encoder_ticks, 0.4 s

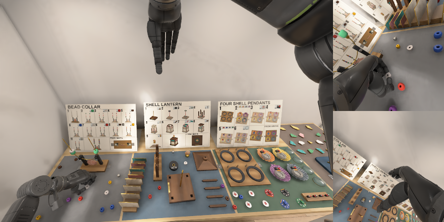R joints 128 14 -78 83 -91 102 -112, 436 -1 579, 0 0 -100, 100 0 0, 96, tips 15 -12 123, 21 106 124, 4 106 125, -13 107 122, -28 104 102. L joints -9 35 13 98 62 -68 -47, 363 379 -4, 0 0 -100, -79 61 0, 5, tips 17 -32 107, 18 -61 108, 7 -43 74, -10 -41 66, -21 -39 60. Torso joints 349. Base. Head -3 36. Camera 82 -3 675, 80 -4 -60, -5 -100 0
3505,2210,1155,2987,1013,3205,776,96,15,-12,123,21,106,124,4,106,125,-13,107,122,-28,104,102,1948,2443,2193,3164,2759,1275,1509,5,17,-32,107,18,-61,108,7,-43,74,-10,-41,66,-21,-39,60,349,0,0,2048,2014,2463

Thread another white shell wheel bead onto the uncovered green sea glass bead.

3505,2211,1155,2988,1013,3205,776,96,15,-12,123,21,106,124,4,106,125,-13,107,122,-28,104,102,1945,2449,2197,3179,2759,1265,1522,0,18,-35,104,19,-57,106,7,-43,69,-10,-41,62,-20,-40,55,349,0,0,2048,2014,2463
